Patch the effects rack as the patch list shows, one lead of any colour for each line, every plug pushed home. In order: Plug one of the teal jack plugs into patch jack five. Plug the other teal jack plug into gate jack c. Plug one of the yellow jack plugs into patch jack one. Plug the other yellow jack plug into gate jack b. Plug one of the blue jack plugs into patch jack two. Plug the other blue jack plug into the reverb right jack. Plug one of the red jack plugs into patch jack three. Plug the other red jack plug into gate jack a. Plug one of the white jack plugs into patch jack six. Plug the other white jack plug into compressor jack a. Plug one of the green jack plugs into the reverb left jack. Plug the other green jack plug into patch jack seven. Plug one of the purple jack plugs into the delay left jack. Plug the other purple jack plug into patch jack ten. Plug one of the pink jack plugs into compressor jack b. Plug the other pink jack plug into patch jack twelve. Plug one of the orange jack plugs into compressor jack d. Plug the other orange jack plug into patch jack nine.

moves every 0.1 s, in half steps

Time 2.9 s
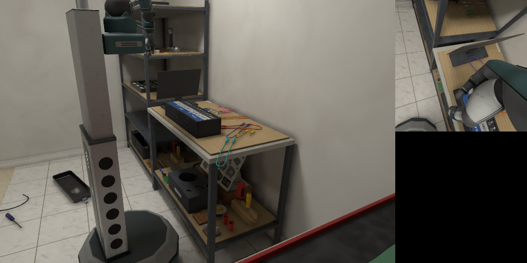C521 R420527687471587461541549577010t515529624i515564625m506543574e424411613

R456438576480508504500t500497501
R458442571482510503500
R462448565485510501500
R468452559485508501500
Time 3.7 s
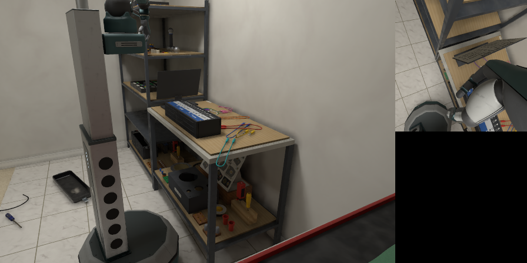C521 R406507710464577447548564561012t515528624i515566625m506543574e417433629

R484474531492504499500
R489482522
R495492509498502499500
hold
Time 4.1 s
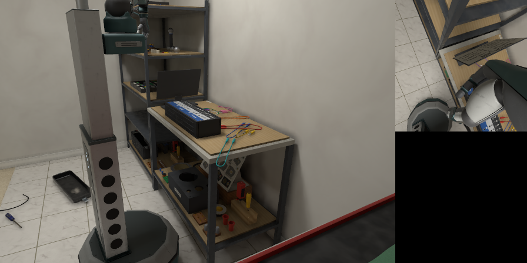C521 R404504714464576445549565558012t515528624i515566625m506543574e416446634

hold
hold
hold
B498500500
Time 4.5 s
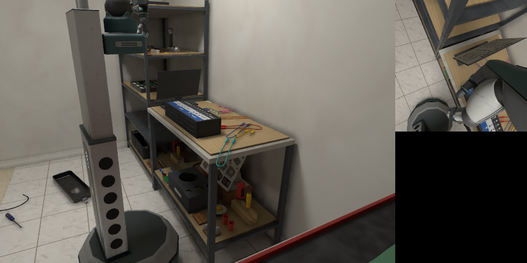C521 R404504714464576446549565558012t515528624i515566625m506543574e416446634

B489500500
B473500500
B459500499
B452500499
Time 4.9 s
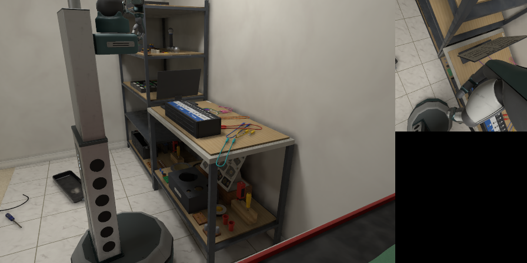C521 R395504708463576446549565558012t515528624i515566625m506543574e408446629

B456500499
B468500500
B486500500
hold
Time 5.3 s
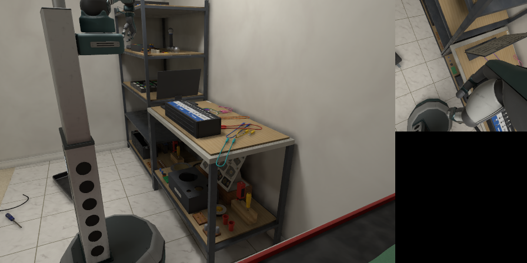C521 R384504702464576446549565558012t515528624i515566625m506543574e397446622

hold
hold
hold
hold
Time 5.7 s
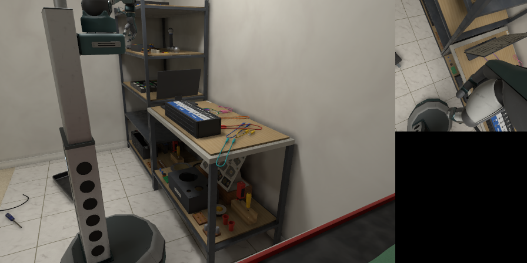C521 R385504702464576446549565558012t515528624i515566625m506543574e397446622

hold
hold
hold
hold
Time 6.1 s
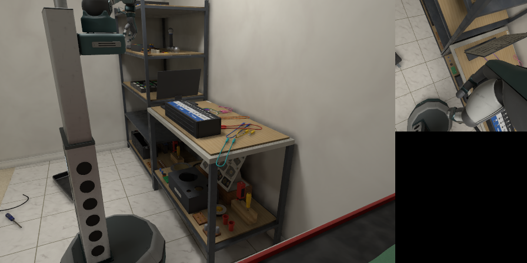C521 R385504702463576446549565558012t515528624i515566625m506543574e397446622

hold
R500506500
R502516501e500516500
R501526498e500530500
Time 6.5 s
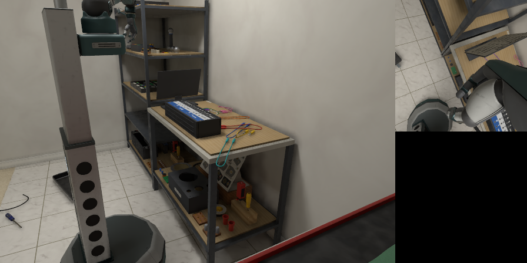C521 R385506702463576446549565558012t515528624i515566625m506543574e397447622

R501536498e500540500
R500542500e500542500
R500552500e500544500
R500554500e500546500
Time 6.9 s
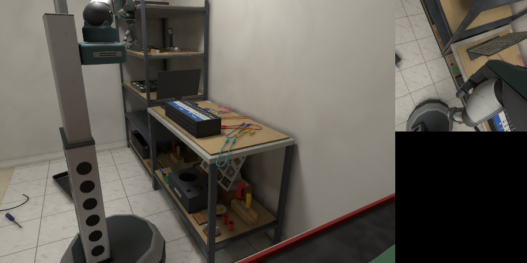C521 R385516702463576446549565558012t515528624i515566625m506543574e397455622

R501548498e500544500
R501546498e500544500
R501546498e500546500
R500546500e500548500
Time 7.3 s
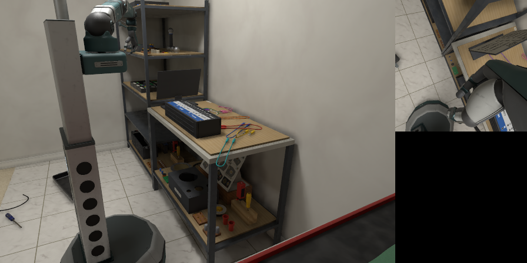C521 R385525702463576446549565558012t515528624i515566625m506543574e397465622

R500546500e500546500
R500546500e500546500
R500542500e500544500
R500540500e500542500
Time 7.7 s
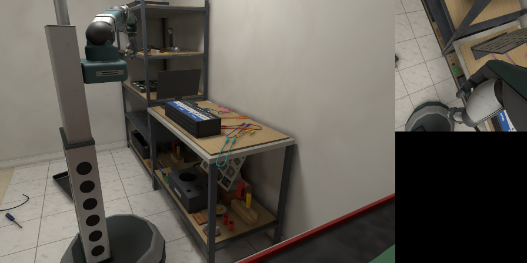C521 R385535702463576446549565558012t515528624i515566625m506543574e397474622

R501538498e500540500
R501544498e500544500
R501546498e500546500
R500548500e500548500
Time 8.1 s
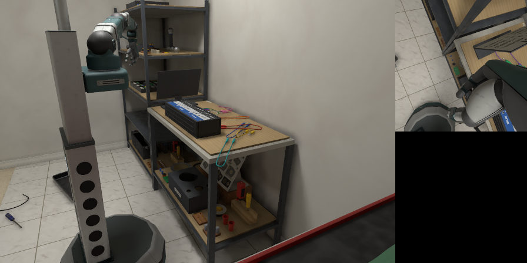C521 R385543702463576446549565558012t515528624i515566625m506543574e397483622

R500544500e500546500
R500546500e500546500
R500544500e500544500
R500542500e500542500
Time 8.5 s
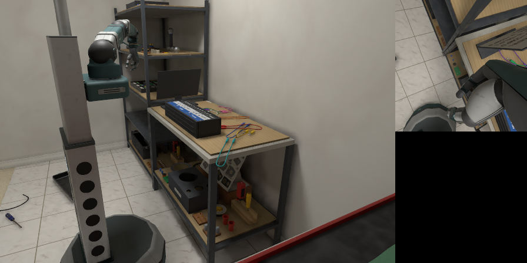C521 R385554702463576446549565558012t515528624i515566625m506543574e397493622

R501538498e500540500
R501536498e500544500
R500530500e500544500
R500522500e500530500
